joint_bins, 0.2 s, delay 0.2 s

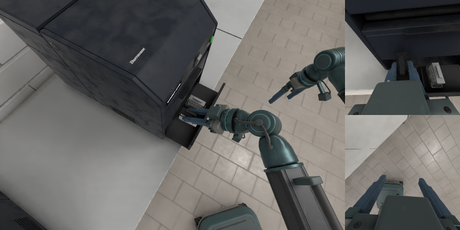R joints 0 153 189 0 -90 0, 794 -170 1059, 0 0 -100, 0 -100 0, 80. L joints -4 88 120 -44 -61 63, 785 262 1146, 53 57 -63, 73 -68 -1, 24. Torso joints 809. Camera 589 387 1663, 37 -13 -92, -26 -97 3

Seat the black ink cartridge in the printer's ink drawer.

128 128 128 128 128 128 255 127 132 132 128 128 129 1 128
